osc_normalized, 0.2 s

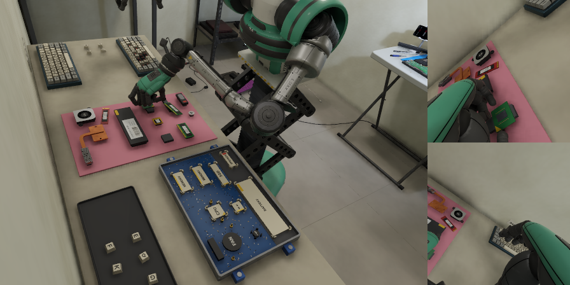R 490 -86 290, 0 0 -100, 100 0 0, 96, tips 15 -12 123, 21 106 124, 4 106 125, -13 107 122, -28 104 102. L 511 41 16, 0 -1 -100, -100 -5 0, 27, tips 16 -17 106, 16 -76 107, 6 -43 74, -10 -41 66, -21 -39 59. Base. Camera 749 826 620, -41 -61 -67, -89 44 14

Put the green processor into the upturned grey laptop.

[0.000, 0.000, 0.000, 0.000, 0.000, 0.000, -1.00, 0.000, 0.000, 0.000, 0.000, 0.000, 0.000, 0.000, 0.000, 0.000, 0.000, 0.000, 0.000, 0.000, 0.000, 0.000, -0.001, 0.000, -0.041, 0.000, 0.000, 0.000, 0.43, 0.000, 0.000, 0.000, 0.000, 0.000, 0.000, 0.000, 0.000, 0.000, 0.000, 0.000, 0.000, 0.000, 0.000, 0.000, 0.000, 0.000, 0.000]
